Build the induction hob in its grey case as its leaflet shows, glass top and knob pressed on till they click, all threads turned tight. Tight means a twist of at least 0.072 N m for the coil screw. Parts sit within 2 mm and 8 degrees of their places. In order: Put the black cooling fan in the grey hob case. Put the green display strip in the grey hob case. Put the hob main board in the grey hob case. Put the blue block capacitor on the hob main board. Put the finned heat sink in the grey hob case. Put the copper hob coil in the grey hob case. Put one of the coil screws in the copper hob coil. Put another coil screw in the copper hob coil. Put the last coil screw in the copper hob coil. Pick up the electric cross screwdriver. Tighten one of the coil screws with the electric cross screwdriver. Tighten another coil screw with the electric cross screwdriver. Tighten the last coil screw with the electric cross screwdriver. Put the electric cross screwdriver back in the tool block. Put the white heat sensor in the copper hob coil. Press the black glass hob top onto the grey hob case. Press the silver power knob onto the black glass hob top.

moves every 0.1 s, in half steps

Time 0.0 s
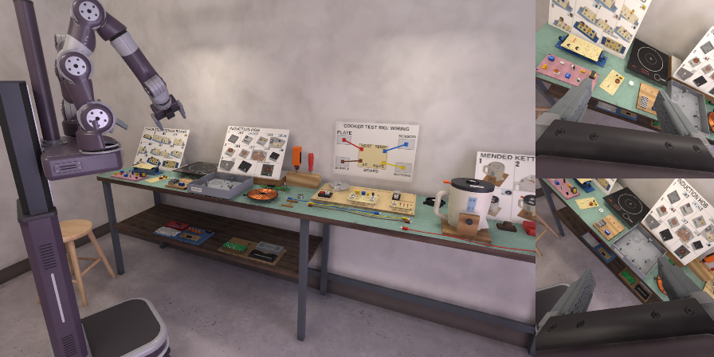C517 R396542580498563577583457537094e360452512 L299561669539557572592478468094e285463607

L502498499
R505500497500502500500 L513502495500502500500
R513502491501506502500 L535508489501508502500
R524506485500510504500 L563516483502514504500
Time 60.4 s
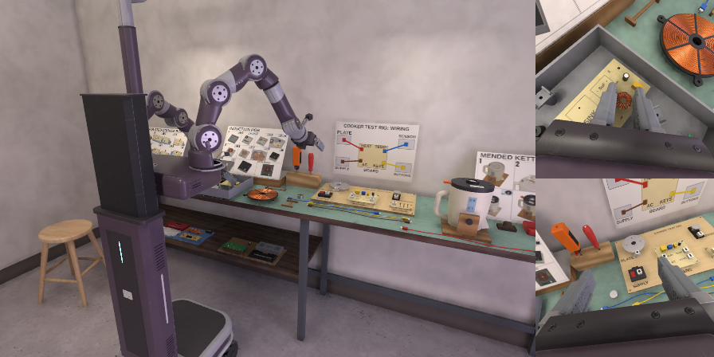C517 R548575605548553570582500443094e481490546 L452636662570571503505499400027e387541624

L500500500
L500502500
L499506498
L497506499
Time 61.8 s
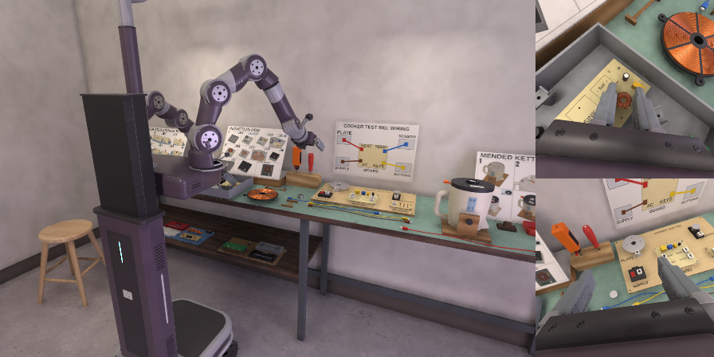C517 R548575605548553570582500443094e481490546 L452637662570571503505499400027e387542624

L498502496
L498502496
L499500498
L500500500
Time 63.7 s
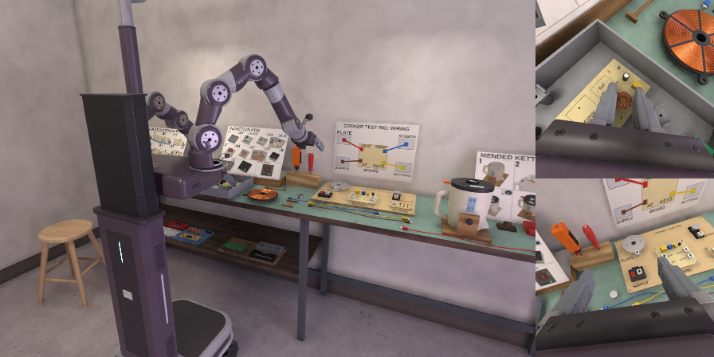C517 R548575605548553570582500443094e481490546 L452639662571571503505499400027e388544624

hold
L497498499500500500510
L497498499500500500506
hold
L499498498
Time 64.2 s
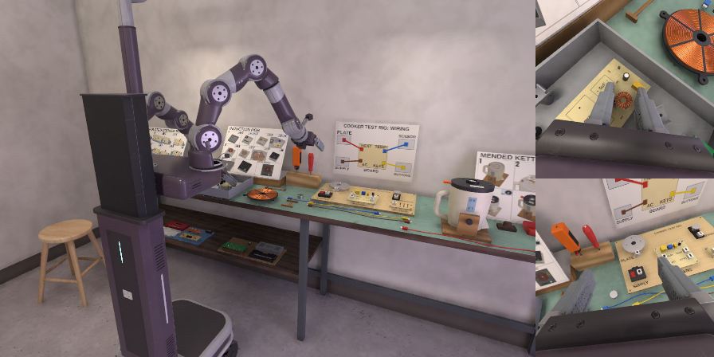C517 R548575605548553570582500443094e481490546 L452639663571571503505499400033e387544624

L499492498
L499474498
L492454502500498500500
L473434509500494500500
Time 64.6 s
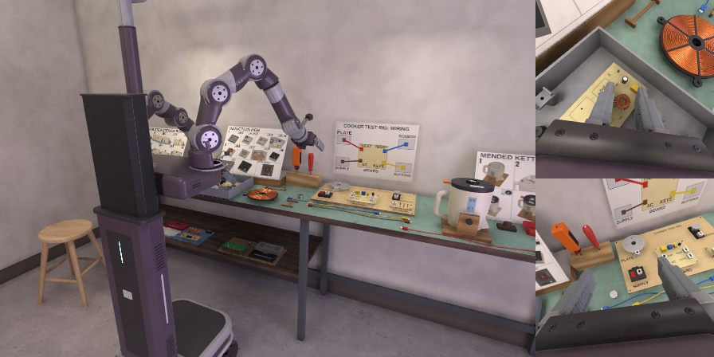C517 R548575605548553570582500443094e481490546 L452634663570571504506499400033e387539623

L448430518500488500529
L418452529498482501500
L399478536498478501500
L391494541498474501500
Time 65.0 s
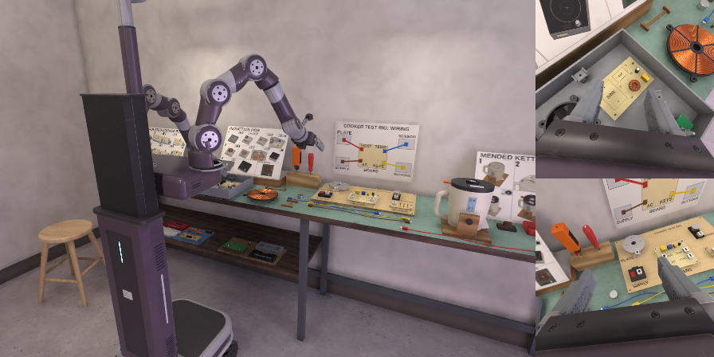C517 R548575605548553570582500443094e481490546 L437624668569571512518499402062e378529622

L388500540499474503500
L388502540499474503500
L388500540499474503500
L385500539497472504500
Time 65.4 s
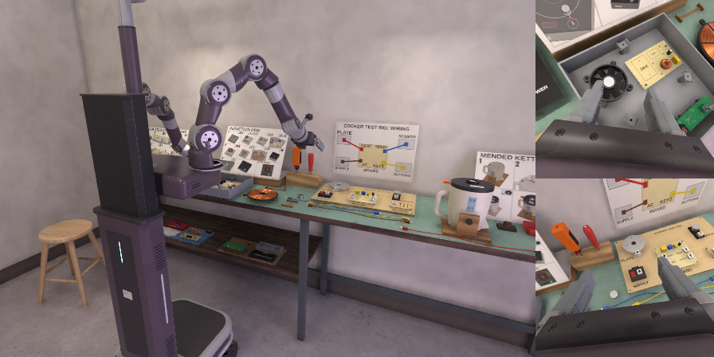C517 R548575605548553570582500443094e481490546 L414624677565572524536499407062e366527623

L385502539497472504500
L386500541499474503500
L386500541499474503500
L386500541499472503500
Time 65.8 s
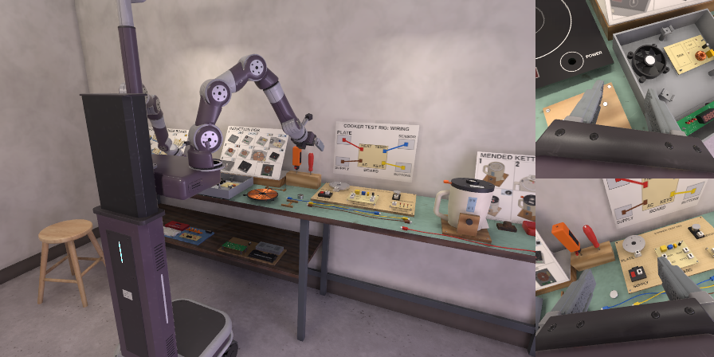C517 R548575605548553570582500443094e481490546 L391624686558573535553498415062e355526625

L385500539499472503500
L387500538499474503500
L387500538499474503500
L385500539499472503500
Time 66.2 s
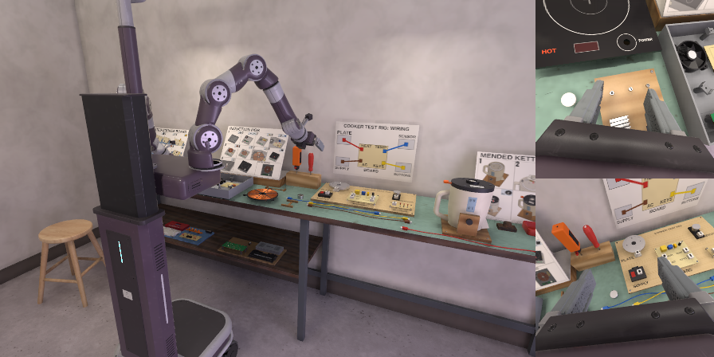C517 R547575605548553570582500443094e481490546 L368625695550574544568498427062e345527627

L385500539500472504500
L385500539500472504500
L385498539499472503500
L388500536499474503500
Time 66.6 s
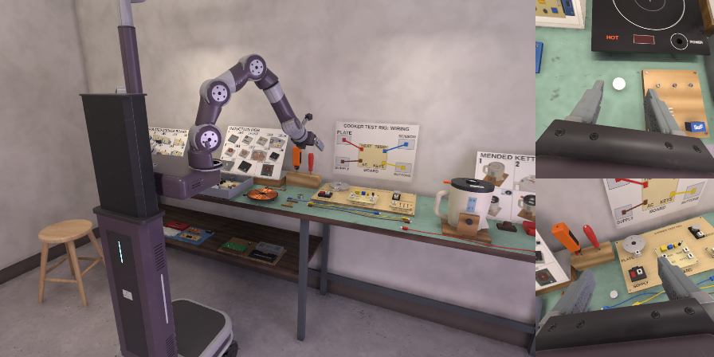C517 R547575605548553570582500443094e481490546 L345625703540576552581498441062e335530629

L398498533499476503500
L421498525501480502500
L446498517501486502500
L472498508
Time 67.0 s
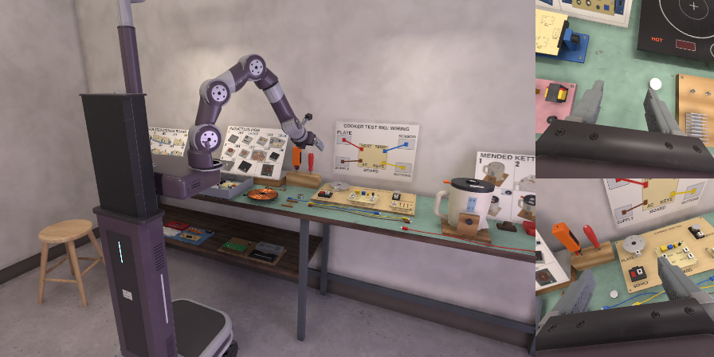C517 R547575605548553570582500443094e481490546 L329625709532576556588498453062e328533630

hold
L497498499501498502500
hold
hold
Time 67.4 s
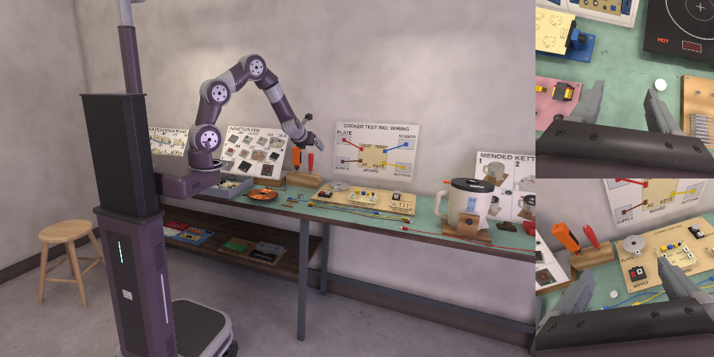C517 R547575605548553570582500443094e481490546 L327625710530576557589499454062e328533630

hold
hold
L503498496
hold
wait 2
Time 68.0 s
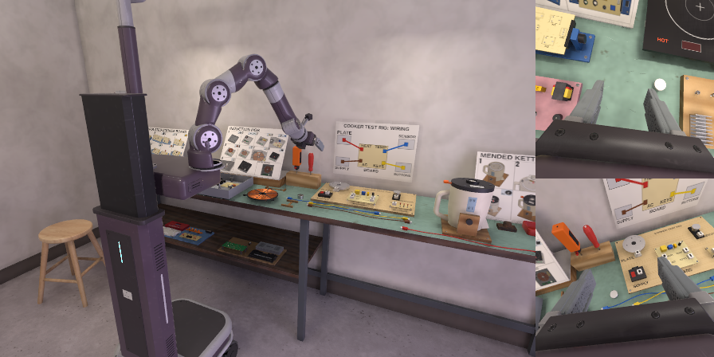C517 R547575605548553570582500443094e481490546 L327625709530576557589499454062e328533630

B500499500
B499492500
L502496499 B497480500
B494467500
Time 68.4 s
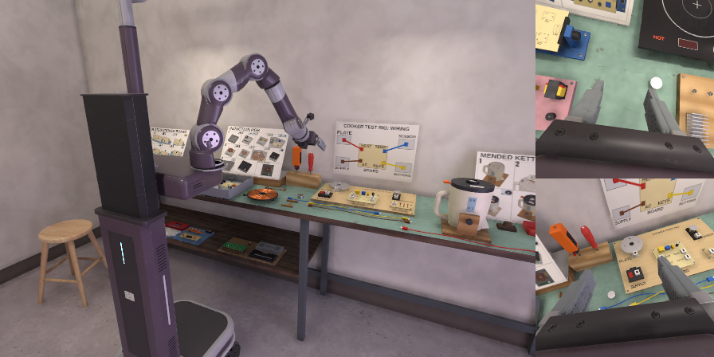C517 R551575603548553570582499443094e485490544 L331626707531576557589499454062e331533628

B492455500
B491446501
B490439501
B490436500
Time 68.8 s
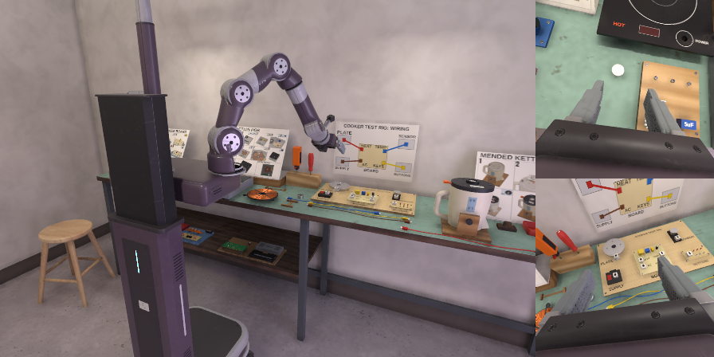C517 R571575588548553570582500443094e502490531 L351625692530576557589499454062e348532615

B490436500
L499498498 B490439501
B491445501
B492454500
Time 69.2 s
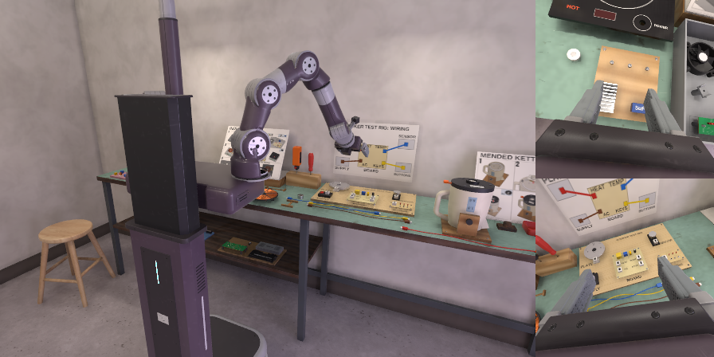C517 R591575573548553570582500443094e523490516 L371625677530576557589500454062e369533600

B494465500
B496478500
B499491500
hold
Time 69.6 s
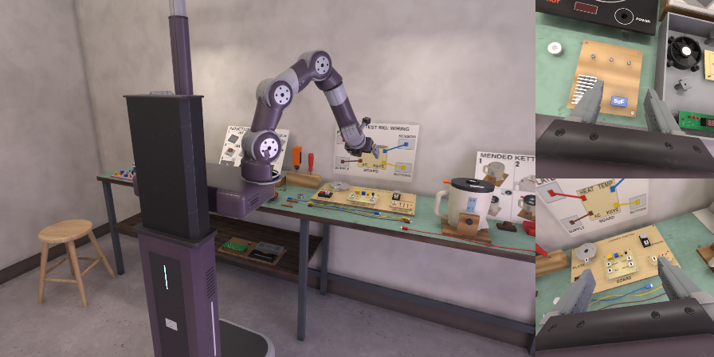C517 R597575569548553570583500444094e531490510 L377625673530576557589500454062e377533594

hold
hold
hold
hold
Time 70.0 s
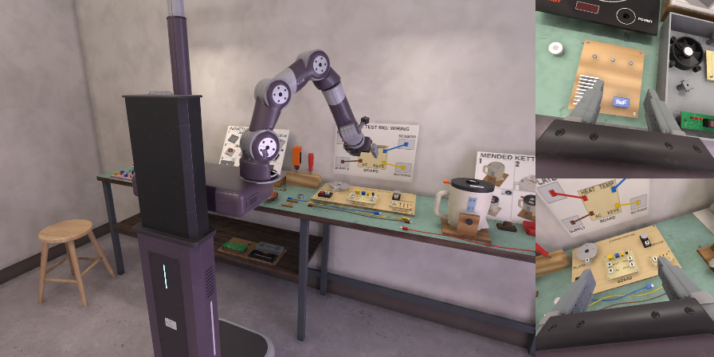C517 R597575569548553570582500443094e531490510 L377625673530576557589499454062e377533594

hold
hold
L499516498500500500482
L501534497
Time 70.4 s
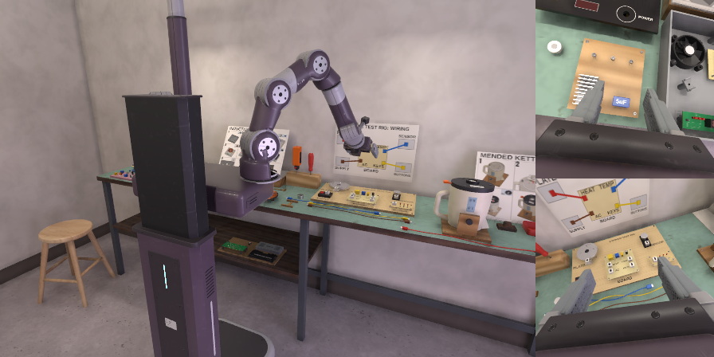C517 R597575569548553570582500443094e531490510 L377628673530576557589499454045e377534594

L502548499
L502550499
L499542498500498500500
L499530498
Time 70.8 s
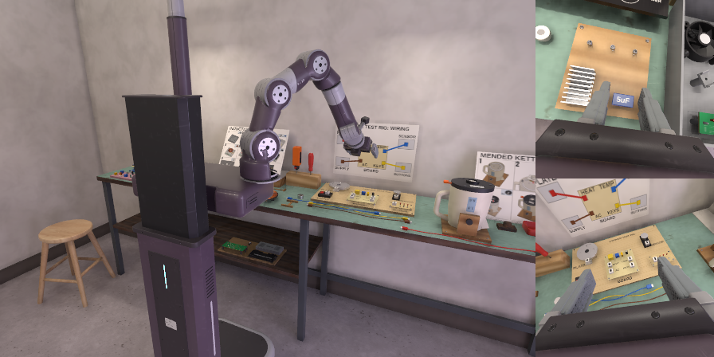C517 R597575569548553570582500443094e531490510 L377637673530577557589499454044e377542596

L499516498
L501504497
hold
hold
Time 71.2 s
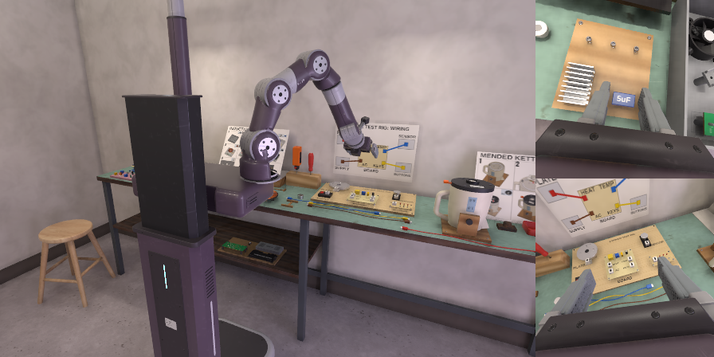C517 R597575569548553570582500443094e531490510 L377639673530576557589499455044e377544596

L499498498500500500460
L499498498500500500460
L499498498500500500465
hold
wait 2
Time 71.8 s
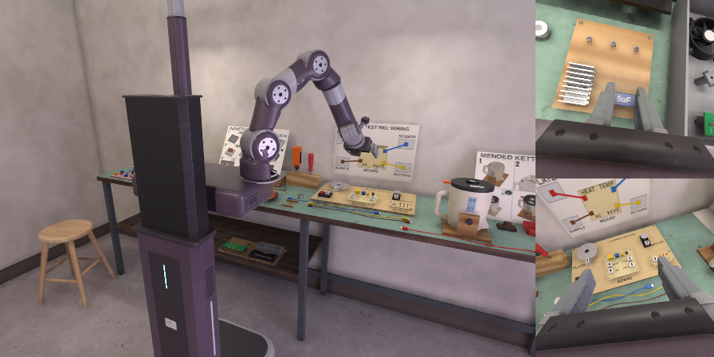C517 R597575569548553570582500443094e531490510 L377639673530577557589499455031e377544596

L501478497
L502454499
L504428498
L511412499
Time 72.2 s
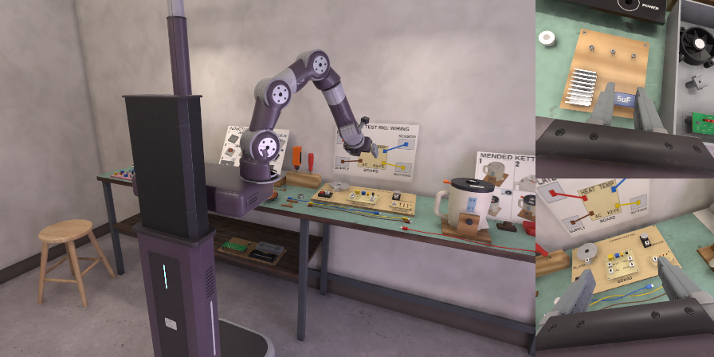C517 R597575569548553570582500443094e531490510 L377631673529576557589499455031e377537595

L538416499
L568434501
L590466501
L602490501
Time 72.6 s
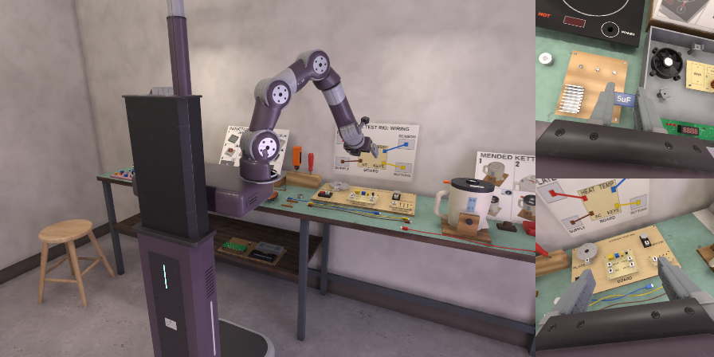C517 R597575569548553570582500443094e531490510 L389618673529577557589500455031e385525593

L606504501
L606506501
L606506501
L606506499
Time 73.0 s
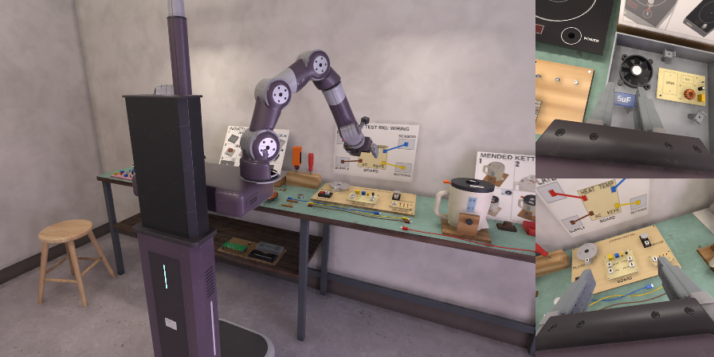C517 R597575569548553570582500443094e531490510 L411620674529577557589499455031e398525593

L604506500
L605508502502500499500
L604508500
L604506500
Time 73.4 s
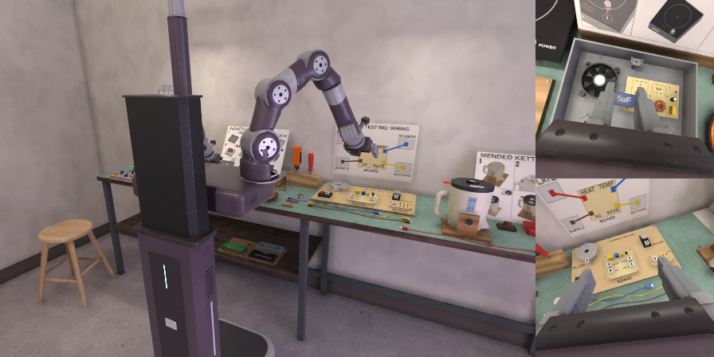C517 R597575569548553570582500443094e531490510 L433622674529577557589500455031e410527593

L599506500
L590506501
L570504500
L547502500
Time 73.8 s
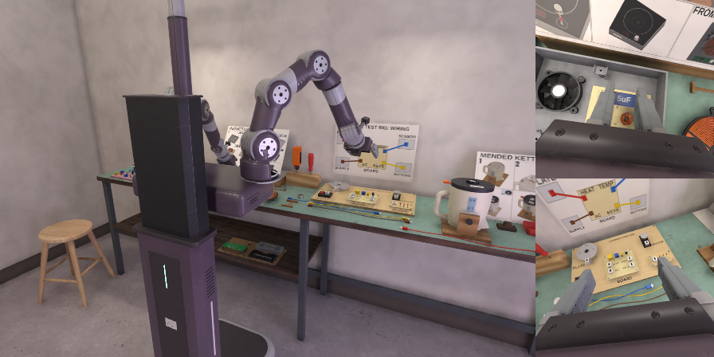C517 R597575569548553570582500443094e531490510 L452623674529577557589500455031e421530593

L524500499
hold
hold
hold
hold
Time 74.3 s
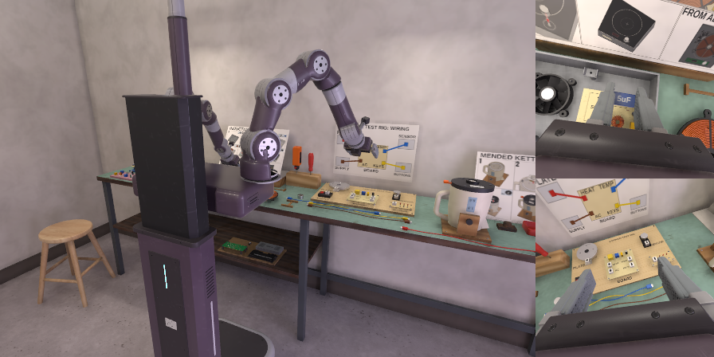C517 R597575569548553570582500443094e531490510 L455624674529577557589500455031e423531593

hold
L497498499
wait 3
L497514499
L498532501
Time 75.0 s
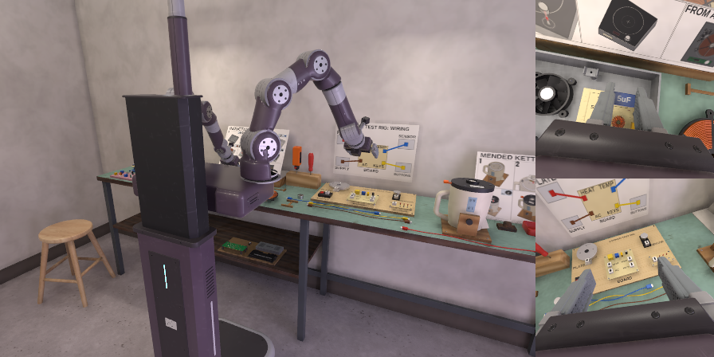C517 R597575569548553570582500443094e531490510 L455626674529577557589499455031e423532594

L498544501
L497546499
L497540499
L499530498
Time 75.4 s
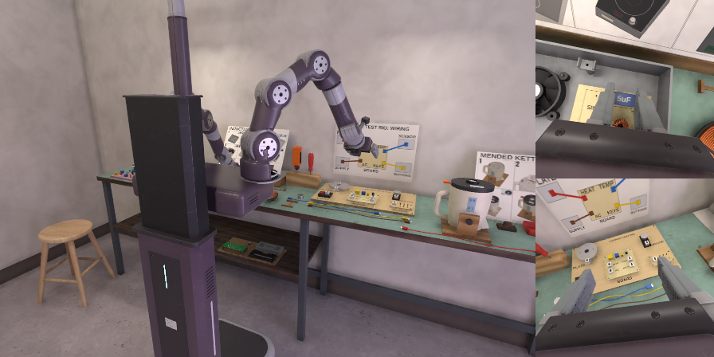C517 R597575569548553570582500443094e531490510 L455635675529577557589499455031e423541594

L499518498
hold
hold
hold
hold
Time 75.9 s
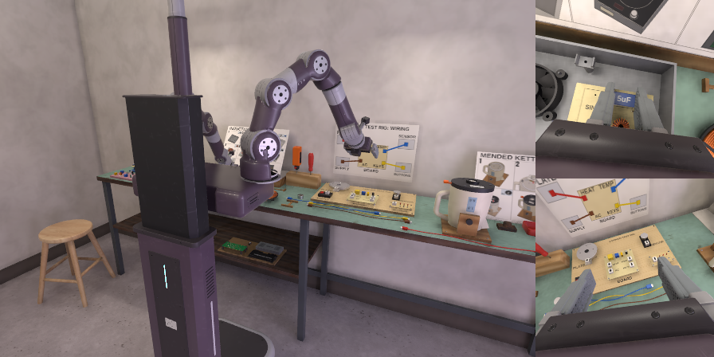C517 R597575569548553570582500443094e531490510 L455637674529577557589500455031e423544594

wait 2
L501500497
L501504497
L499508498
L499510498
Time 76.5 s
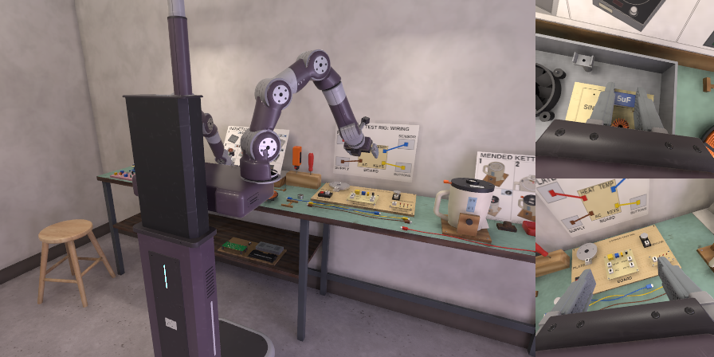C517 R597575569548553570582500443094e531490510 L455638674529577557589500455031e423545594

L499510498
hold
L499498498
hold
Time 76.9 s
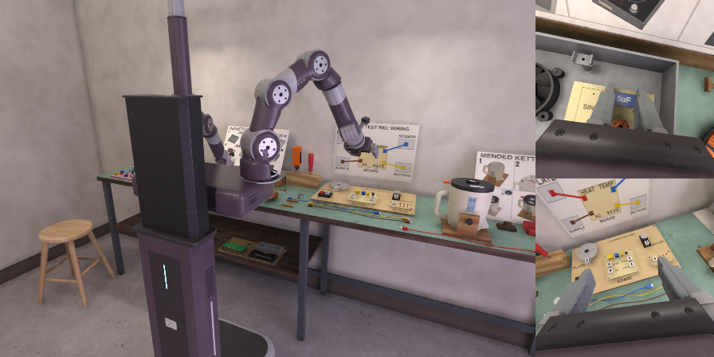C517 R597575569548553570582500443094e531490510 L455639674529577557589499455031e423546594

hold
hold
hold
hold
L499498498500500500510
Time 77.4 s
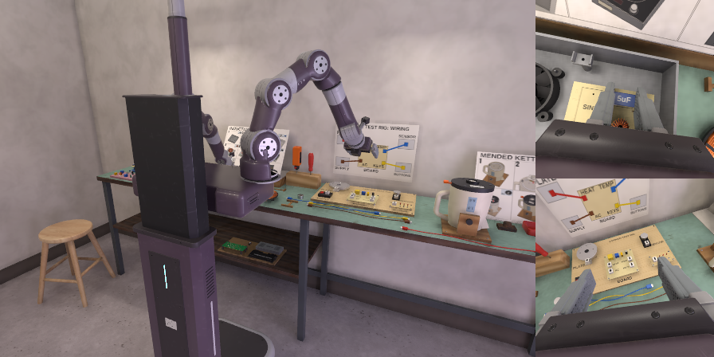C517 R597575569548553570582500443094e531490510 L456639674529577557589499455036e423546594

L499498498500500500507
hold
hold
L497492499
L496470497
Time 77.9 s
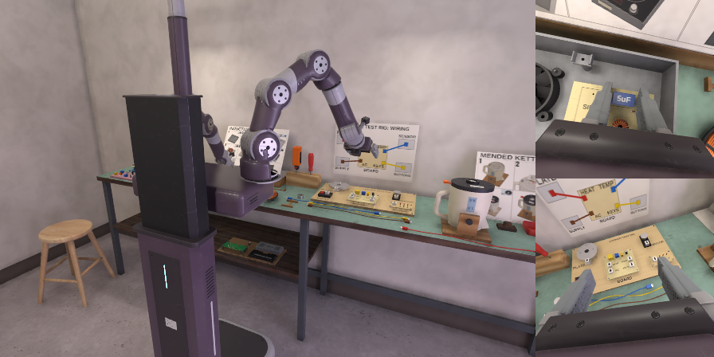C517 R597575569548553570582500443094e531490510 L456638674529577557589500455038e423545594

L490448498
L469430500
L440432502500502500510
L411454503
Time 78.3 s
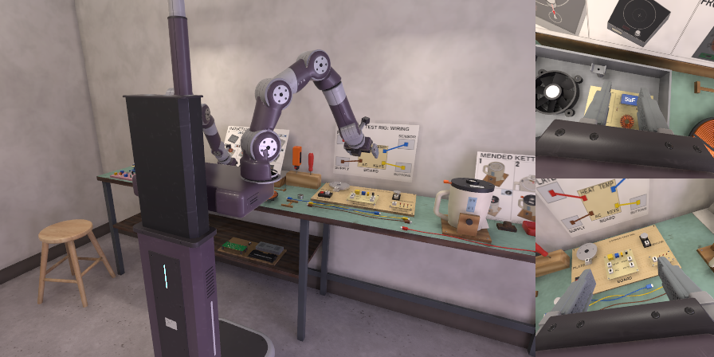C517 R597575569548553570582500443094e531490510 L449626675530576558589500455048e419533593

L392482504
L383498504
L383502504
L385502503
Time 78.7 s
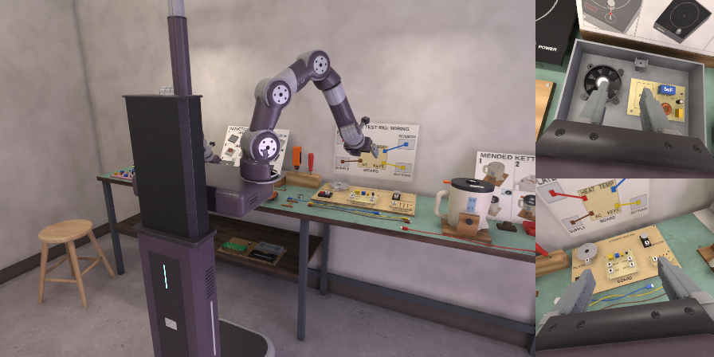C517 R597575569548553570583500443094e531490510 L426624676530576557589499454048e406530595

L385500503500498500500
L383500504
L384502506
L386500505
